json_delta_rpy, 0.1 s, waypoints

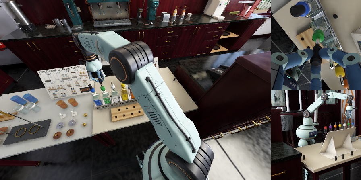R 560 221 1105, -9 1 -100, 34 -94 -4, 12, tips 0 -13 145, 12 7 145, -13 7 146. Base. Camera 41 180 1552, 58 -26 -77, -41 -91 0

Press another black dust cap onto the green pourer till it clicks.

{"arm": {"position": {"x": 1.3, "y": 1.9, "z": -1.6}, "rotation": {"roll": 0.7, "pitch": 0.5, "yaw": -0.1}, "grip": 0.00, "thumb": {"thumb_x": 0.0, "thumb_y": 6.0, "thumb_z": -3.0}, "index": {"index_x": -9.0, "index_y": -2.0, "index_z": -4.0}, "middle": {"middle_x": 12.0, "middle_y": -7.0, "middle_z": -7.0}}, "base": {"forward": -0.5, "left": 0.7, "turn_left": 0.0}}
